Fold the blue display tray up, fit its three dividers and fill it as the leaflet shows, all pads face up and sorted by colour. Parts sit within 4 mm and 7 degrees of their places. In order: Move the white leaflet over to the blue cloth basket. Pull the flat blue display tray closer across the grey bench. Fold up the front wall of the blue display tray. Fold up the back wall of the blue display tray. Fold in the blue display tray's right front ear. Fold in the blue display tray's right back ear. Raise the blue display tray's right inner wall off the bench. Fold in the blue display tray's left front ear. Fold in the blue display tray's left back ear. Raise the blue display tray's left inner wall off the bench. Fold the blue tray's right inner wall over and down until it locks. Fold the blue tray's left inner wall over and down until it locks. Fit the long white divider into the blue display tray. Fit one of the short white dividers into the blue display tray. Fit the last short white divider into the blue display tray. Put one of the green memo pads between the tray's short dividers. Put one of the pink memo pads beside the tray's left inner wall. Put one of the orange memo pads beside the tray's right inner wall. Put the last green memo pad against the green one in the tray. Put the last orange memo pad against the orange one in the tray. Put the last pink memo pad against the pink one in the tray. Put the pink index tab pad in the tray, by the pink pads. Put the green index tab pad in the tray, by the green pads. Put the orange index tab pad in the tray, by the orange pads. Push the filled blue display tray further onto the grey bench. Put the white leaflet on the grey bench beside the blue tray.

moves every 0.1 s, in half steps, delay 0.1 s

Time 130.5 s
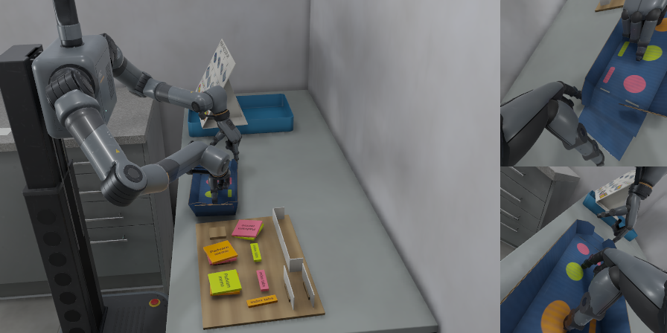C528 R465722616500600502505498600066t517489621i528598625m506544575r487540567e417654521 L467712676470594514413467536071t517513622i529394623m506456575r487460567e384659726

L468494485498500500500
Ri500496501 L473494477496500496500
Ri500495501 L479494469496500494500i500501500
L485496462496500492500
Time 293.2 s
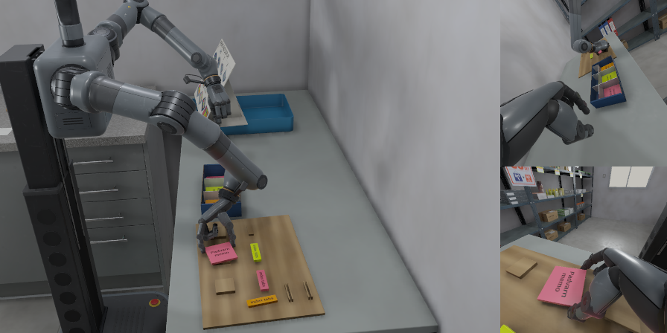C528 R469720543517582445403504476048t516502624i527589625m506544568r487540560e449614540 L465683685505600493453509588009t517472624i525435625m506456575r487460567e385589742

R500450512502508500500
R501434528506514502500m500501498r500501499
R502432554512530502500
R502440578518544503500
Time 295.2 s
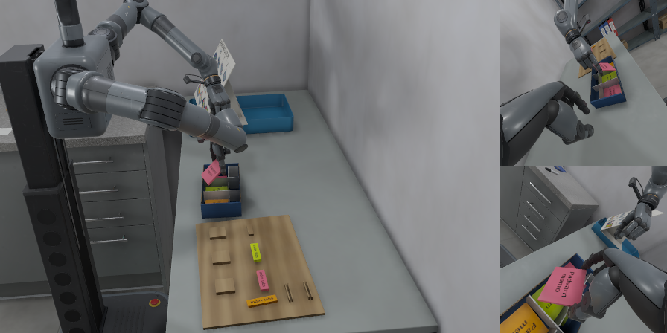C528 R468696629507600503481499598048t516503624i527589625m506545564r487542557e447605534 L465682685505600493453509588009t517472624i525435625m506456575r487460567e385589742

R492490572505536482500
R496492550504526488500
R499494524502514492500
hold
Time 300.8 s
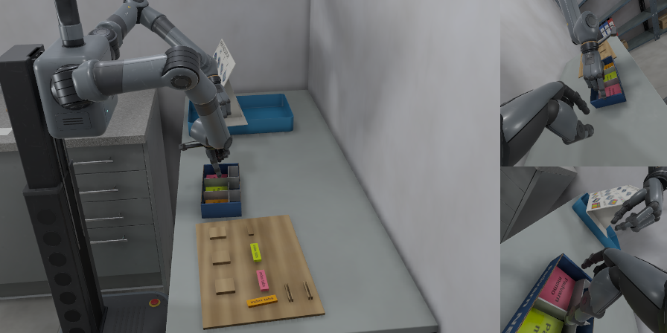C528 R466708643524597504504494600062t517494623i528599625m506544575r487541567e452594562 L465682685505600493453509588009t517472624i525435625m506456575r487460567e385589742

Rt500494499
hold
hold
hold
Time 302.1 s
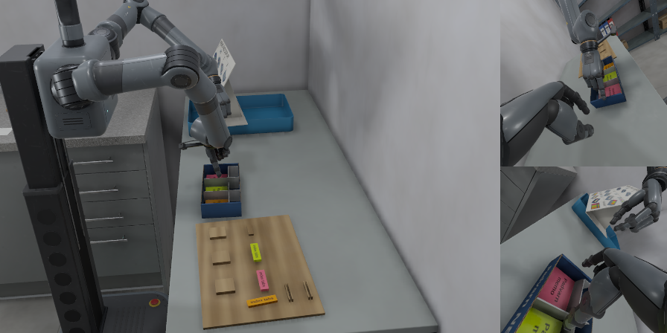C528 R466706642524597504505494600059t517497623i528599626m506544575r487541567e452591562 L465683685505600493453509588009t517472624i525435625m506456575r487460567e385589742

R514470436500522492500t500513491i499491499e485446480
R521478415500530490500t500512485i499491494e485460458
R525488401500534490500t500511488i499490489e486482440
R527494395500536490500t500509493i499489485e484492426
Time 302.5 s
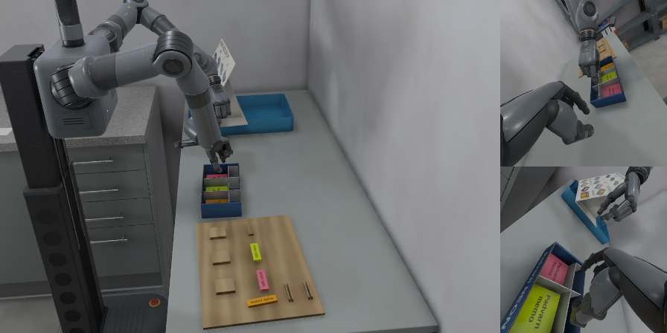C528 R471701625531595499524493597034t517515610i527584620m506544575r487541567e449583553 L464682685505600493453509588009t517472624i525435625m506456575r487460567e385589742

R527498395498536490500t500503498i499490489e479504417
R525500397496534490500t501502499i500496498e475516413
R525500397496536488500t500505499i500500502m500500499r500500499e471520415
R527500397496536488500t500502500i500497499m500499500r500499500e465524417
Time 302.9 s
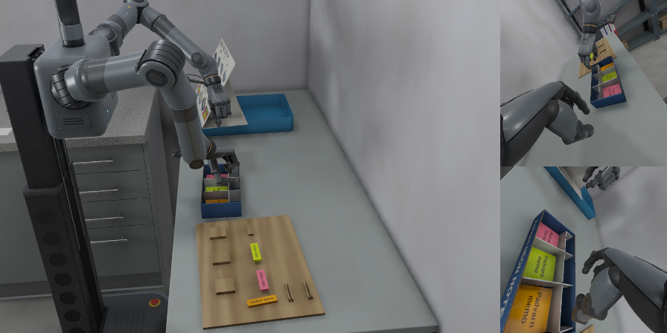C528 R477700602536592488549492587025t517520607i527576612m506544575r487541566e443585534 L465682685505600493453509588009t517472624i525435625m506456575r487460567e385589742

R527500399494536490500i500499497e457528415
R527500399494536490500m500500501r500500501e452534419
R527500399494536490500t500498500i500499499e448536426
R527500399494534490500t500501499i499495499m500500499r500501499e448532436
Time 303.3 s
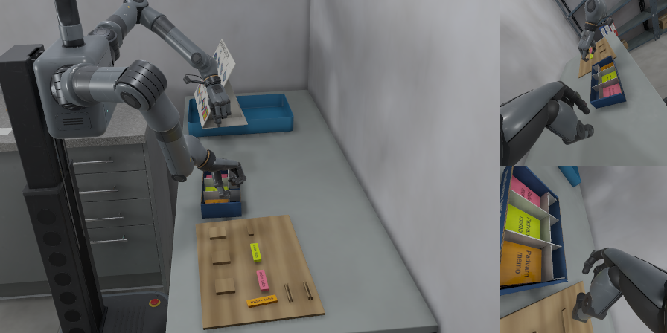C528 R483700579538589474571491570023t517520608i527575609m506544575r487540567e433592516 L464683685505600493453509588009t517472624i525435625m506456575r487460567e385589742

R527500399494534490500t500504499i499492498m500500497r500500497e448532444
R529500399492536490500t500501500i500499500m500499500r500499500e451534451
R529502397492536492500t500499501m500500501r500500501e455532461
R527502399492536492500e463528471
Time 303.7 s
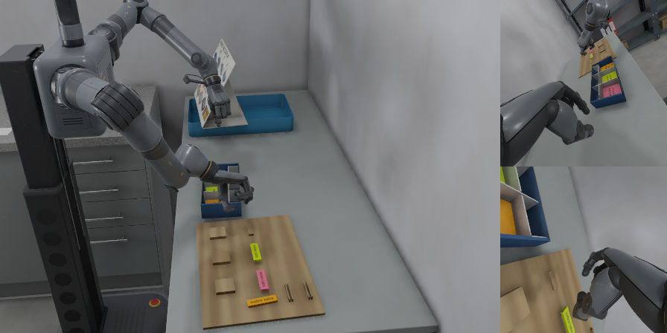C528 R489700556534585459586489550019t517522608i526571608m506543574r487540566e422599505 L464683685505600493453509588009t517472624i525435625m506456575r487460567e385589742

R527502401490534492500t500499500e471520477
R527506405490532494500e488512490
R525514411492532494500
R525520417492530494500
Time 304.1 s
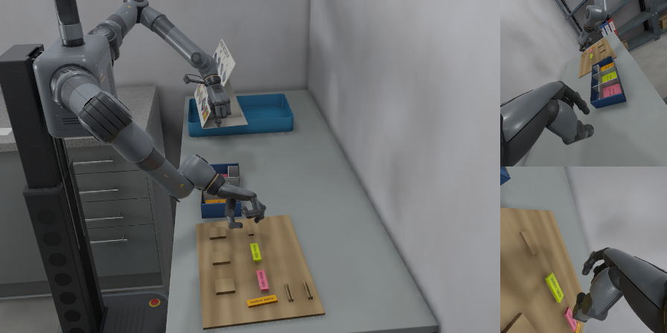C528 R495701534526580446596488527021t517521608i526572609m506544575r487540567e418603502 L464682685505600493453509588009t517472624i525435625m506456575r487460567e386589742

R524524421492528496500
R522526425492526496500
R520524427492524496500e518514511
R516518443494520498500
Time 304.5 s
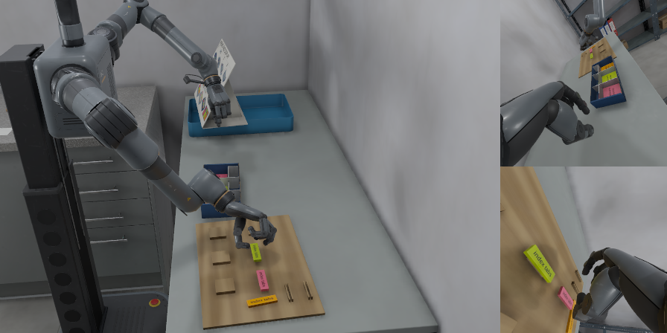C528 R500707517516576437599486508021t517521608i526572609m506544575r487540567e421607504 L465682685505600493453509588009t517472624i525435625m506456575r487460567e385589742

R511510464496514498500
R504506484
hold
hold
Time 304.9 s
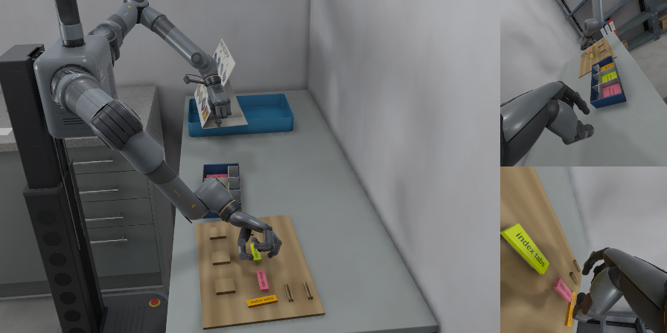C528 R501709511512575435599485502021t517521608i526572609m506544575r487540567e422608505 L465682685505600493453509588009t517472624i525435625m506456575r487460567e385589742

R500518500
R500536500
R500540500
R500534498
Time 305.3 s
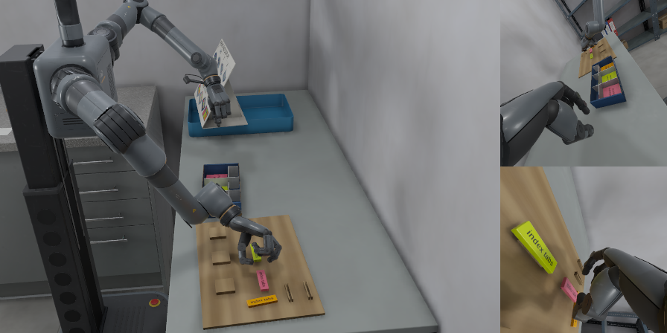C528 R501715511512575435599485502021t517521608i526572609m506544575r487540567e424612506 L465682685505600493453509588009t517472624i525435625m506456575r487460567e385589742

R500528498
R500524500
R498522502
R498520500
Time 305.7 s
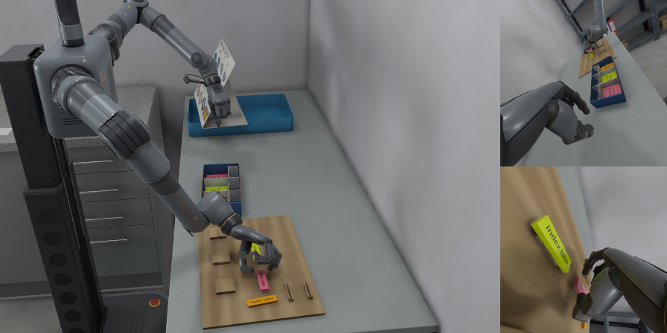C528 R501720511512575435599485502021t517521608i526572609m506544575r487540567e426616508 L464682685505600493453509588009t517472624i525435625m506456575r487460567e385589742

R500512500
hold
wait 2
R500500500t500505500i499495500
R500502500
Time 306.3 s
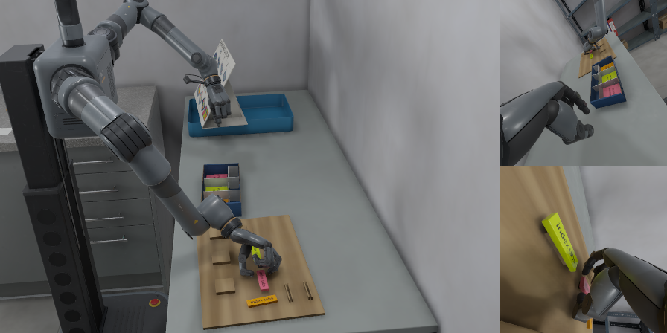C528 R501722511512575435599485502021t517521608i526572609m506544575r487540567e426617508 L464682685505600493453509588009t517472624i525435625m506456575r487460567e385589742

hold
Ri499495500
R500500500t500501500
Rt500502500i499495500
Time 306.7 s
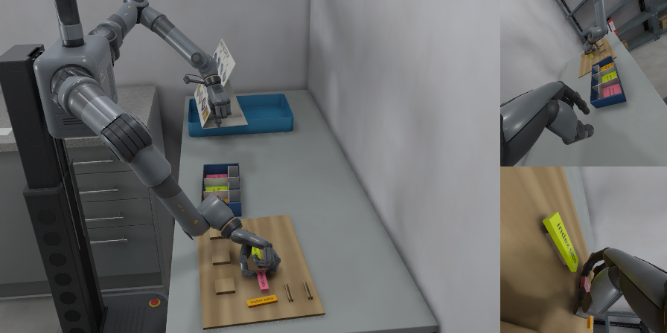C528 R501722511512575435599485502013t517526608i526565609m506544575r487540567e426617509 L465682685505600493453509588009t517472624i525435625m506456575r487460567e385589742

Rt500503500i499495500
Rt500504500i499495500
Rt500500499i500499499
Rt501502498i500498498m500500499r500500499
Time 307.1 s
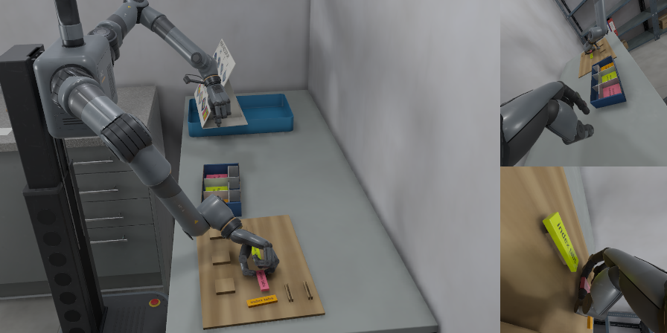C528 R501722511512575435599485502009t517528608i525561609m506544575r487540567e426617509 L465682685505600493453509588009t517472624i525435625m506456575r487460567e385589742

Rt501504498i500496497m500500497r500500497
Rt501505498
R500498500t501506499i500494498m500500497r500500497
R500486500m500500497r500500497e500486498
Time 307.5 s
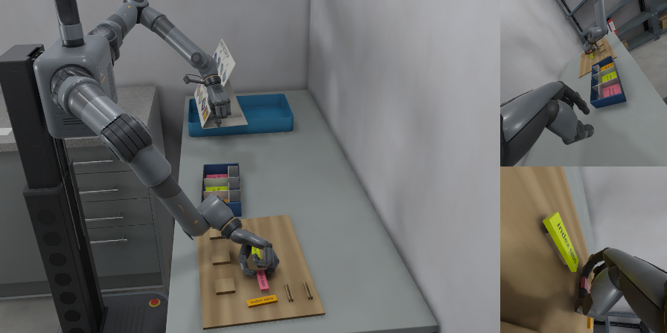C528 R501722511512575435599485502008t517529607i525561608m506544572r487540564e426617508 L465682685505600493453509588009t517472624i525435625m506456575r487460567e385589742

R500468502m500500497r500500497e494474492
R498448512502502500500t501505498m500500497r500500497e488466486
R495436530506502502500e484456484
R490436558512502502500m500500497r500501497e488458488
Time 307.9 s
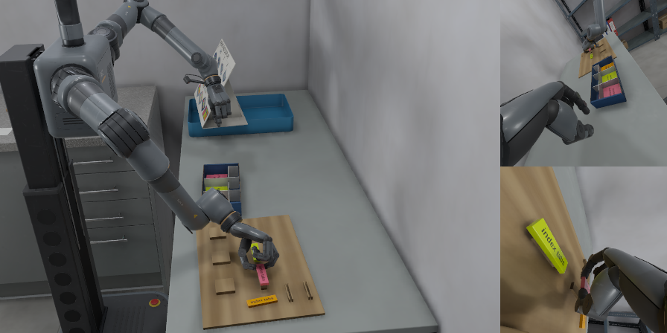C528 R501714513512576436599485501008t517529607i525561609m506544568r487541560e424610506 L465683685505600493453509588009t517472624i525435625m506456575r487460567e385589742

R487442584516502504500e496466498
R487448594518502503500m500500497r500501498e500474500
R487452598518504503500e506478504
R485468601520504503500m500501498r500501499e516492514
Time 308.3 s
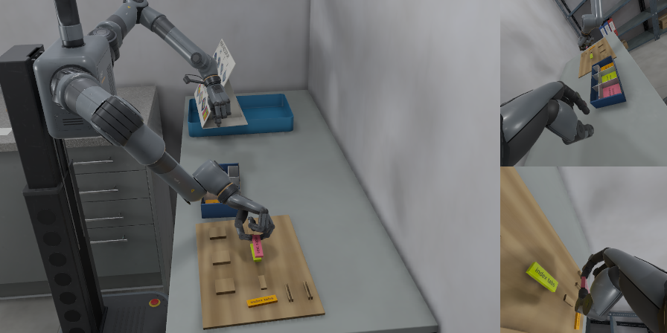C528 R498701532510584446599487498008t517529607i525561609m506544565r487542558e424604506 L465682685505600493453509588009t517472624i525435625m506456575r487460567e386589742

R483484605520504503500e527500521
R483490605520504503500e531506525
R481496607522502503500e531510527
R483500607522502503500e533514529
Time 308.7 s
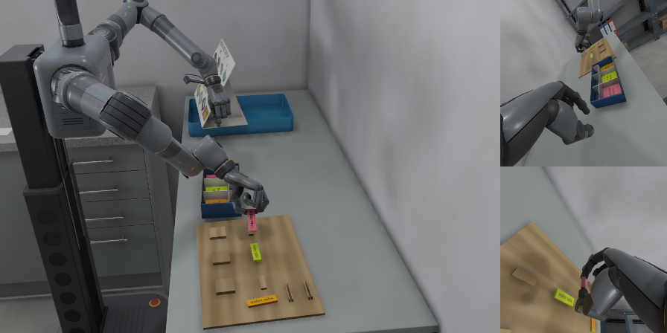C528 R494698555506591460599490493008t517529607i525561609m506545564r486543557e430605511 L464682685505600493453509588009t517472624i525435625m506456575r487460567e385589742

R483500607520504503500e537520535
R481500607522504503500e535522537
R481500605522502501500e533520539
R483500607522502501500e533518543
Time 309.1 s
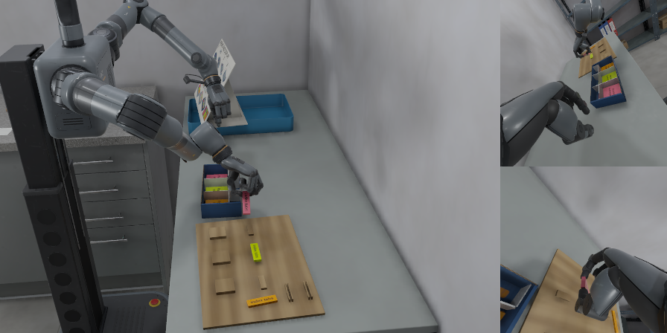C528 R490698580503597476599494490008t517529607i525561609m506545564r486543557e437609519 L465682685505600493453509588009t517472624i525435625m506456575r487460567e385589742

R483500607522502501500e531524545
R483498605522504501500e530528549
R481500605522504501500e528528551
R481500601522502501500e524528551
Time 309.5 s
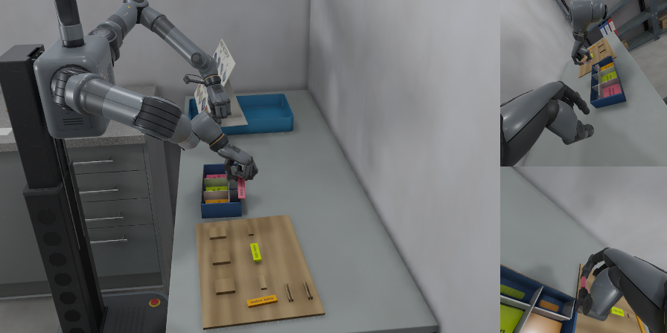C528 R486698603502600492599497486008t517529607i525561609m506545564r486543557e444615530 L465682685505600493453509588009t517472624i525435625m506456575r487460567e385589742

R483500599520502501500e520530549
R485500593520502499500e518528551
R485500587518502499500
R487498584518502499500
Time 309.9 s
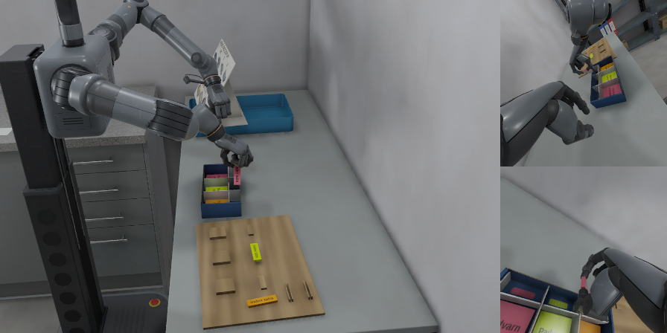C528 R482699625501600507599500484008t517529607i525561609m506545564r486543557e448621541 L464683685505600493453509588009t517472624i525435625m506456575r487460567e385589742

R486500580518502499500
R488500566514502500500e505520540
R491500546510502500500e505508532
R495498524506500500500
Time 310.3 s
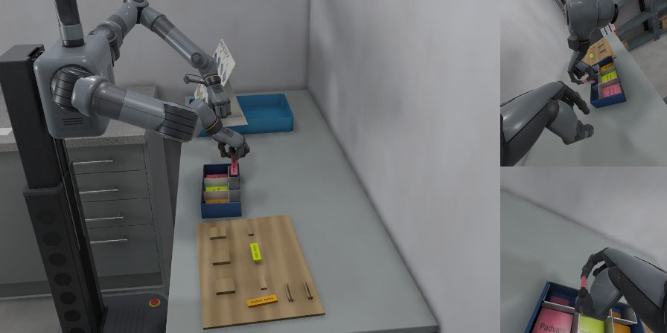C528 R479698642501598518598502483008t517529607i525561609m506545564r486543557e450626550 L465682685505600493453509588009t517472624i525435625m506456575r487460567e385589742

hold
hold
R500500498i499493497
R500502500
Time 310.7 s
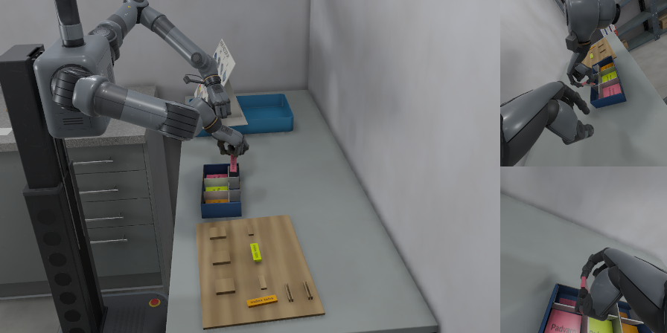C528 R479698644501598520598502483008t517529607i525561609m506545564r486543557e450626551 L465682685505600493453509588009t517472624i525435625m506456575r487460567e385589742

R500514504498498498500
R498526506496498496500
R498534502
R500538500
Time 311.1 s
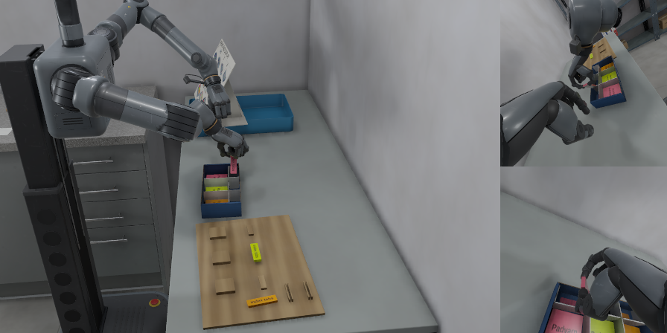C528 R479702645503598518599500484008t517529607i525561609m506545564r486543557e449629553 L464683685505600493453509588009t517472624i525435625m506456575r487460567e385589742

R500538498
R498534498
R498526496e498508504
R500518496
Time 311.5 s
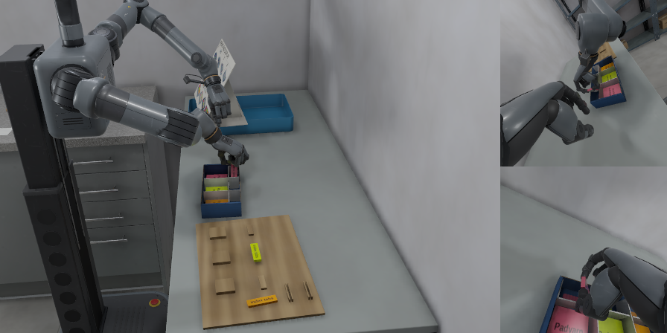C528 R479710644502598518599501484008t517529607i525561609m506545564r486543557e448632554 L465682685505600493453509588009t517472624i525435625m506456575r487460567e385589742

R502512496
R500510494
R500506494
hold
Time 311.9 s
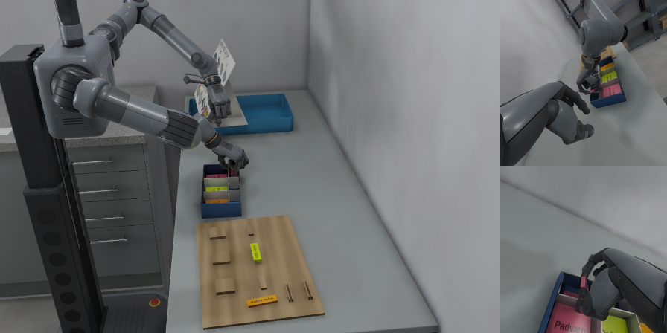C528 R479713643503598518599500484008t517529607i525561609m506545564r486543557e448633554 L465682685505600493453509588009t517472624i525435625m506456575r487460567e385589742

R500500500
hold
Rt501503499i500495497
Rt500501500i500498499
Rt500499500i500501500
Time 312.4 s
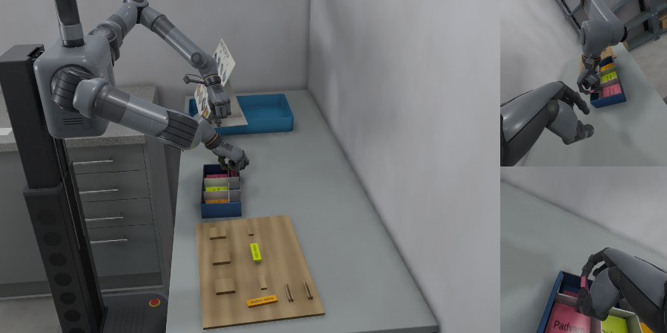C528 R479713643503598518599500484008t517528608i525561609m506545564r486543557e448633554 L465682685505600493453509588009t517472624i525435625m506456575r487460567e385589742

hold
Rt500498500i500502500
Rt500497500i500502500
Rt500494501i501507500m500500502r500499501
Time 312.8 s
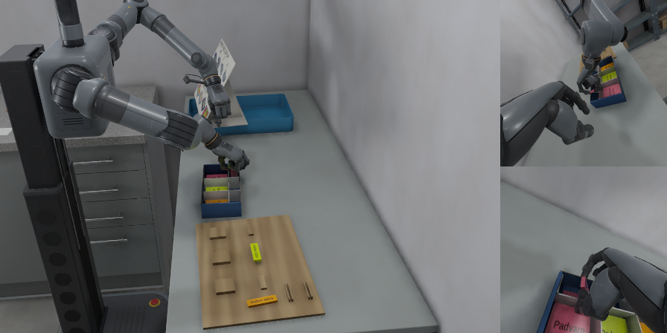C528 R479713643503598518599500484011t516527608i525563609m506545564r486543557e448633554 L465682685505600493453509588009t517472624i525435625m506456575r487460567e385589742

Rt501496500m500499505r500499505
Rt501499500m500500506r500498506
Rm500500506r500498506
Rm500500506r500499505
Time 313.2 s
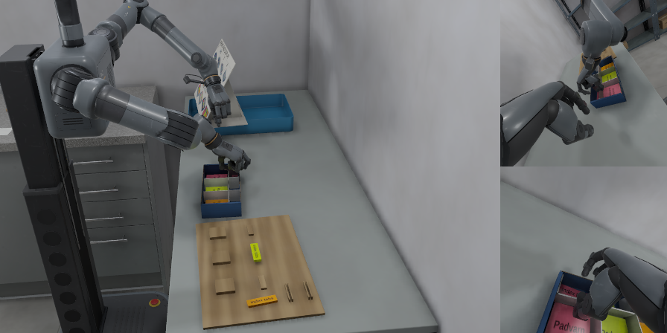C528 R479713643503598518599500484018t517523608i526569609m506544569r487541562e448633554 L465682685505600493453509588009t517472624i525435625m506456575r487460567e385589742

hold
hold
R500488500t500497500i500503500m500500501r500500501
R502474494m500500501
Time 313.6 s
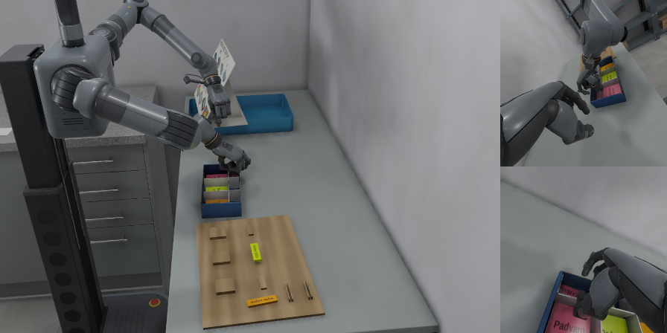C528 R479713643503598518599500484018t517523608i526570609m506544574r487540566e448633553 L465682685505600493453509588009t517472624i525435625m506456575r487460567e385589742

R507462468502500500500
R510454438504498500500e496460430
R515458411508498502500e485452406
R517470395508498502500e469458393
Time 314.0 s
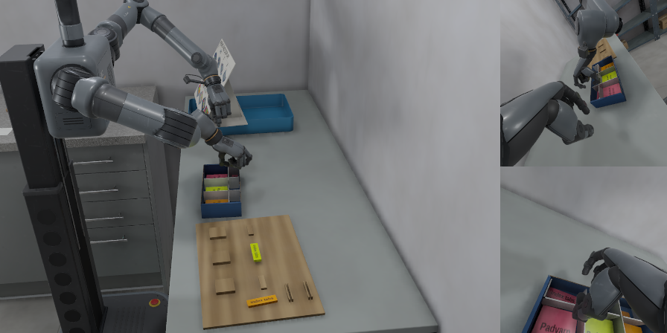C528 R481704634503598520599500485022t517520608i526572609m506544575r487540566e447625539 L465683686505600493453509588009t517472624i525435625m506456575r487460567e385589742

R519480389508498502500e455462391
R519488389510498502500e447462402
R519494389510496500500e439462408
R519498387508496502500e433468418
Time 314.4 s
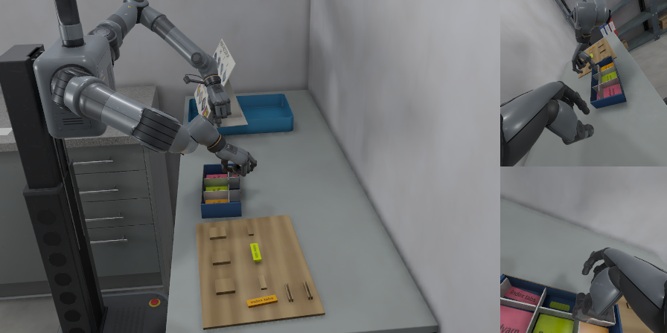C528 R485700610502596527599502486022t517520608i526572609m506544575r487540566e435617517 L465682685505600493453509588009t517472624i525435625m506456575r487460567e385589742

R519500387508498502500e434464430
R519500387510498502500
R519500387510498502500
R519500389508498500500
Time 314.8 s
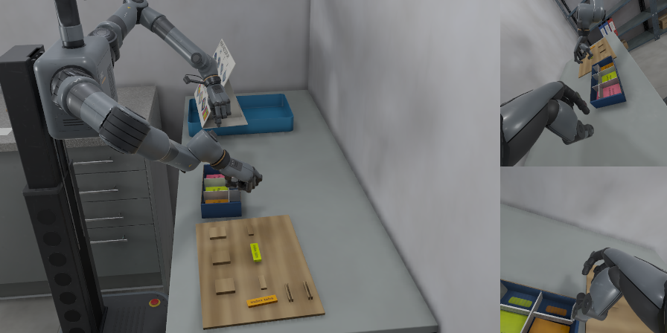C528 R489700585500594533599504489022t517520608i526572609m506544575r487540566e420609503 L465682685505600493453509588009t517472624i525435625m506456575r487460567e385590742

R521500387508498500500
R521500387510498502500e455470477
R519504391510498502500
R519510395508498502500
